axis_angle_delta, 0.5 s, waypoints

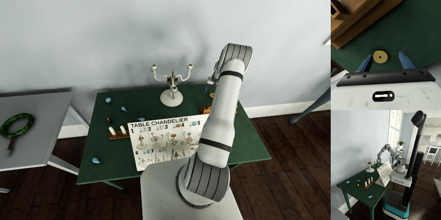R 632 -327 825, 1 -1 -100, 49 87 -1, 76. Base. Head -10 54. Camera -4 137 1568, 58 -11 -81, -18 -98 0

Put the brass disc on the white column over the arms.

position: 0.8 -2.4 0.6; rotation: 0.69 -0.08 -0.72 0.7
base: 0.0 0.0 0.0
